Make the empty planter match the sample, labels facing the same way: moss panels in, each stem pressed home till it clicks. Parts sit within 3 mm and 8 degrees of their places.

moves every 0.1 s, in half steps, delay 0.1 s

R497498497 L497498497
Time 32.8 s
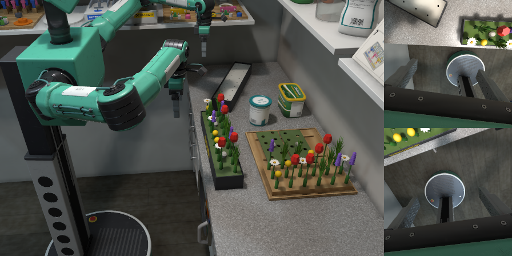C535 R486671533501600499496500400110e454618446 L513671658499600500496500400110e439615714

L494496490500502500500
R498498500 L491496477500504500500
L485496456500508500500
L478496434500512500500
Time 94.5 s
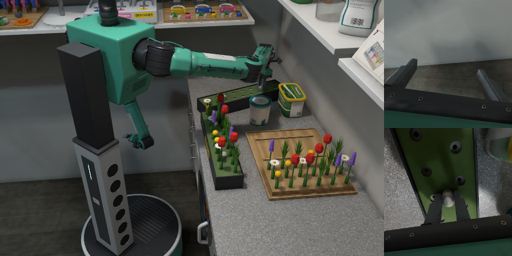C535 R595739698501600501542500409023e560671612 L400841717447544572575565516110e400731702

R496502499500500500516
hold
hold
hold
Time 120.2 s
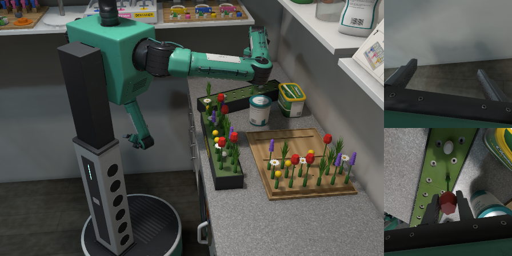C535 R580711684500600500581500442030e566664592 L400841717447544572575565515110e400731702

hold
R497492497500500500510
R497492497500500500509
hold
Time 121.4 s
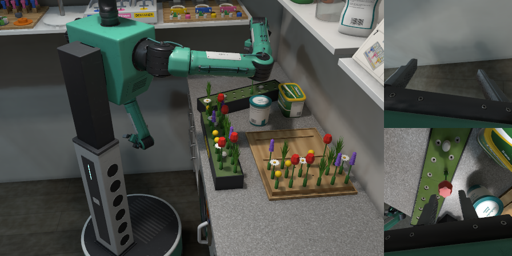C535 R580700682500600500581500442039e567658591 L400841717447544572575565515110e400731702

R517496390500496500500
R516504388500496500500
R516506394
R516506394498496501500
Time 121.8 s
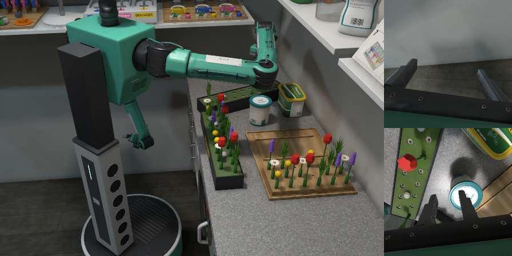C535 R584698657501600501583500445039e567657570 L400840717447544572575565516110e400731703

R514506394498496501500
R516504394500496500500
R517504390
R515504390500498500500
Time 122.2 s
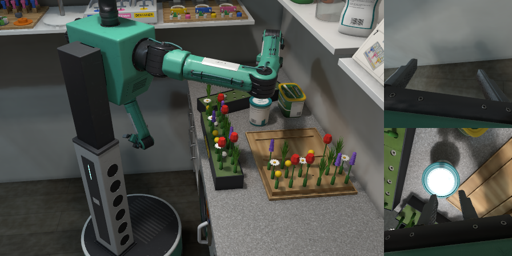C535 R588700634500600500585500447039e562654548 L400841717447544572575565516110e400731703

R514504394500496500500
R516506394
R517506392498496499500
R517504392498496499510
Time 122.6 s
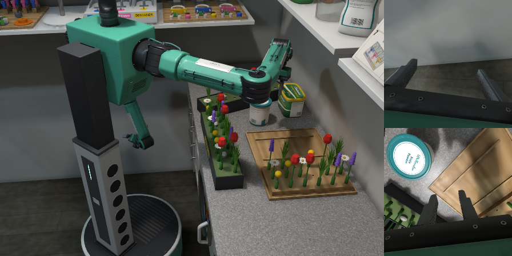C535 R592702610500600500586500449039e553648528 L400841717447544572575565516110e400731702

R516504394500496500500
R517504392
R517504392500498500500e452480449
R514504394500496500500e456482458
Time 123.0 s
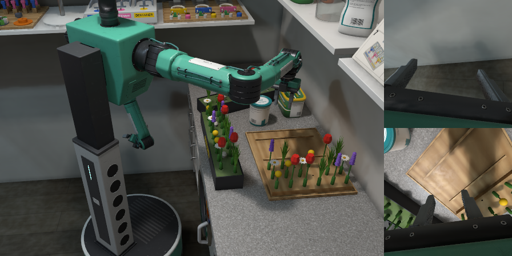C535 R597704586500600500587500451049e541640514 L400841717447544572575565516110e400731702

R517504392e457476462
R515506392498498499500e460478467
R515504392498496499500e461486470
R517504392500496500500e466486475
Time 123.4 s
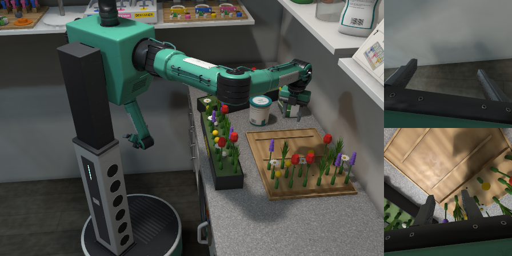C535 R600705565500600500588500453049e531636505 L400841717447544572575565516110e400731702

R516506394500496500500e472486481
R516512394e475488484
R513532404500498500500e484500489
R511552418498496499500
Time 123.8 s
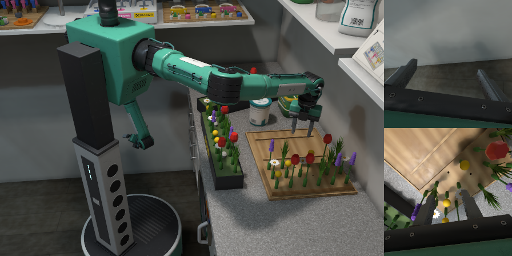C535 R605709539500600500590500456049e524633500 L400841717447544572575565516110e400731702

R509562442
R503564470
R498548487
R497528497
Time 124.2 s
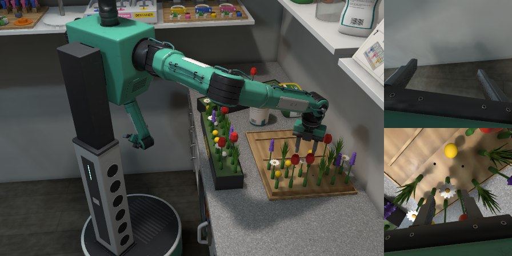C535 R607723528500600500591500458049e524634500 L400841717447544572575565516110e400731702

R496510499
hold
hold
hold
hold
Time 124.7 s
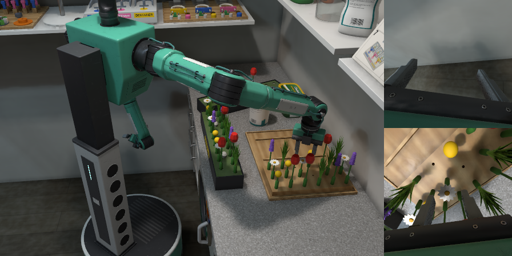C535 R607725528500600499590500457049e525634501 L400841717447544572575565516110e400731702

hold
R498498501
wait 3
R496506501
R496516501
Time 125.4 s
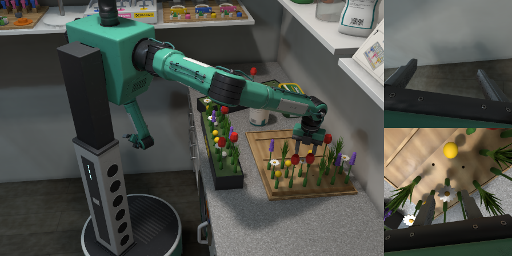C535 R607725528500600499590500457049e525634501 L400841717447544572575565516110e400731702

R496524499
R496528499
R496522501
R496514499
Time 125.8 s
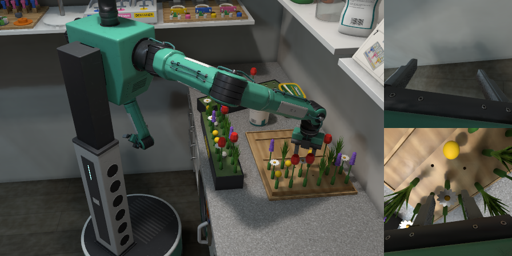C535 R607731528500600500590500457049e527635502 L400841717447544572575565516110e400731702

hold
hold
R496498499500500500460
R496498499500500500460
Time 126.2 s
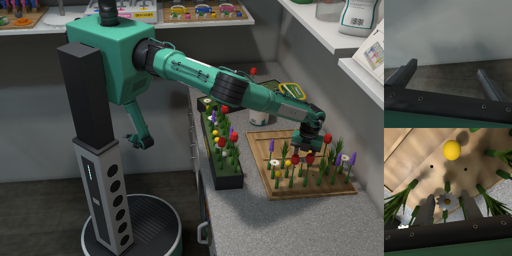C535 R607733528500600500590500457049e528636502 L400841717447544572575565516110e400731702

R498498499500500500460
R498496501500500500490
R498494501501500498490
R496484499501500498490
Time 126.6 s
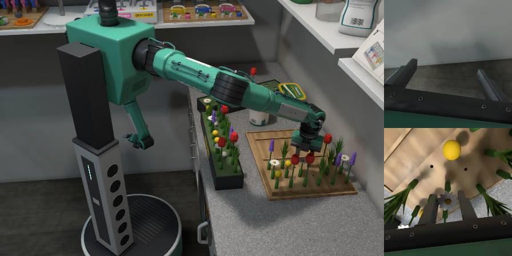C535 R607733528500600500590500457037e528636502 L400841717447544572575565516110e400731702

R496468499
R498446501
R496426505
R493410510e481492488
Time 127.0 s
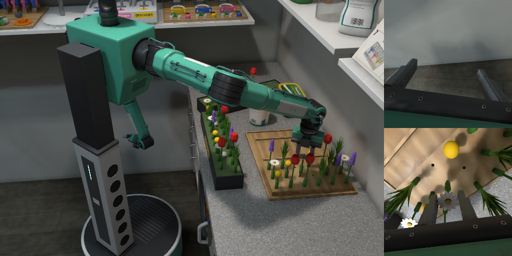C535 R607726528501600500590499457037e525634501 L400841717447544572575565516110e400731702

R488404519e481494488
R482414541
R475430566
R467462584
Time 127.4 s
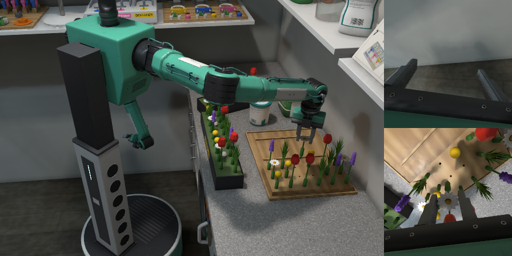C535 R605707533501600500590499457037e520632498 L400840717447544572575565516110e400731702

R461488593
R456498595501502502500
R454500595502504501500
R450500594e521512512
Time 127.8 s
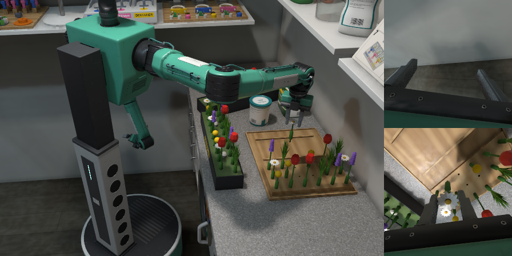C535 R597702553500600499590500457037e522631499 L400841717447544572575565516110e400731702

R450498594500504500500e528520517
R450500594
R450500594502504501500
R448500591502504501500
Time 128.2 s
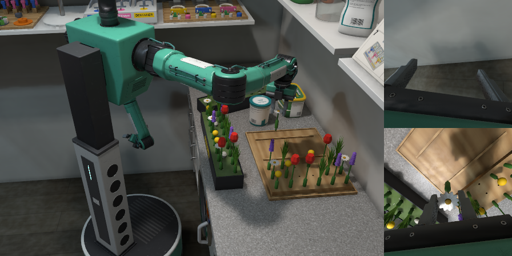C535 R586703574501600499589499454037e528634503 L400841717447544572575565516110e400731702

R446500593
R448500593500502500500
R450500594500504500500
R450498592502504501500
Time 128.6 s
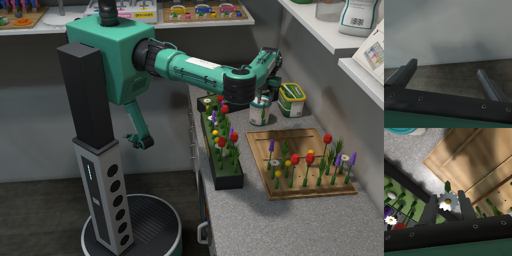C535 R575703594501600500588499452037e538638511 L400841717447544572575565516110e400731702

R448498593502504501500
R448500593500504500500
R448500593500504500500
R447500595
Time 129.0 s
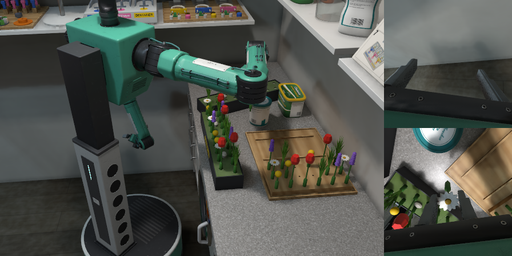C535 R565703615500600500586500449037e550646524 L400841717447544572575565516110e400731702

R448500593500502500500e548536591
R448498593500504500500e544530598
R448498591502504501500
R448500593502504501500
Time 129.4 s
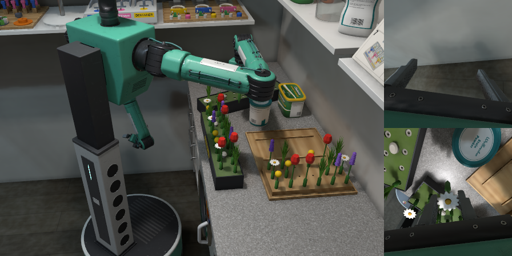C535 R556703633500600499585499447037e560654544 L400841717447544572575565516110e400731702

R448500591500504500500
R448500593500504500500
R448502591
R449504589502504499500e504518607
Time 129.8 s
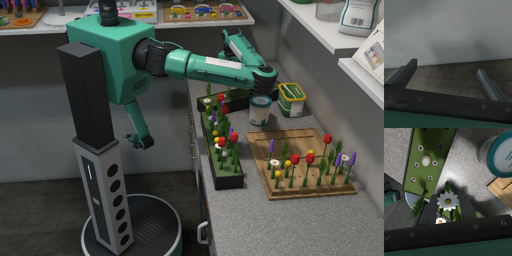C535 R545704654500600499583500445037e566661568 L400841717447544572575565515110e400731702

R452512586502504499500e498518601
R463530564e493524573
R475544536e492526541
R487540515e495518517
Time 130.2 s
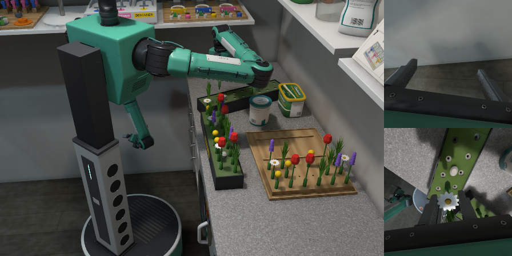C535 R535706674500600500582500443037e566666589 L400841717447544572575565516110e400731702

R495524503
R498510499
hold
hold
